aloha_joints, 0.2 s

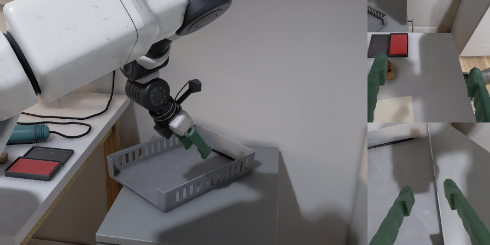R joints -24 134 34 103 -48 -29 -2, 710 -524 150, 53 -36 -77, -60 -80 -4, 48. L joints 108 43 -47 130 -66 19 -100, 448 44 349, -14 -81 -57, -98 19 -3, 124. Torso joints 235. Camera -386 -688 705, 90 16 -40, 18 -98 1
[1.877, 0.755, -0.821, 2.263, -1.158, 0.340, -1.749, 1.00, -0.424, 2.334, 0.599, 1.792, -0.841, -0.512, -0.034, 0.39, 0.235]

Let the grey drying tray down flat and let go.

[1.876, 0.753, -0.823, 2.262, -1.158, 0.338, -1.750, 1.00, -0.380, 2.355, 0.639, 1.754, -0.908, -0.442, -0.044, 0.40, 0.236]
